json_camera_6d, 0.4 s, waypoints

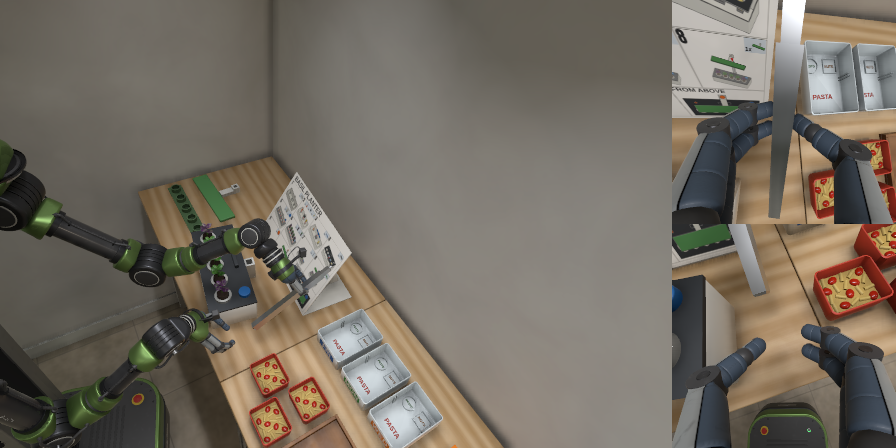R -322 328 1209, 53 44 73, 29 71 -64, 37, tips 0 -28 146, 12 26 147, -12 26 147. L -100 192 1258, 45 56 70, 40 57 -72, 14, tips 0 15 143, 12 -16 146, -12 -16 147. Base. Camera 1221, 11 -70 -71
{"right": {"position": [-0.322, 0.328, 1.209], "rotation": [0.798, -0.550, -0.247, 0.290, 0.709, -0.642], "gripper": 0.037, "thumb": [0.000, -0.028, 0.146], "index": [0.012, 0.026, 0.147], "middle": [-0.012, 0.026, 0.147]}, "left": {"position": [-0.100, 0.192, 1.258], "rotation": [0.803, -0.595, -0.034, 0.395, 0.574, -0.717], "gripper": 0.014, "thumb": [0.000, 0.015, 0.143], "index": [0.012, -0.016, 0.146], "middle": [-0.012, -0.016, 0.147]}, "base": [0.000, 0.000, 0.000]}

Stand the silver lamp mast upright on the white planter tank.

{"right": {"position": [-0.322, 0.328, 1.209], "rotation": [0.798, -0.550, -0.247, 0.290, 0.709, -0.643], "gripper": 0.037, "thumb": [0.000, -0.029, 0.146], "index": [0.012, 0.026, 0.147], "middle": [-0.012, 0.026, 0.147]}, "left": {"position": [-0.154, 0.019, 1.248], "rotation": [0.485, -0.805, -0.342, 0.411, 0.555, -0.723], "gripper": 0.000, "thumb": [0.000, -0.008, 0.132], "index": [0.012, 0.005, 0.137], "middle": [-0.012, 0.008, 0.136]}, "base": [0.000, 0.000, 0.000]}
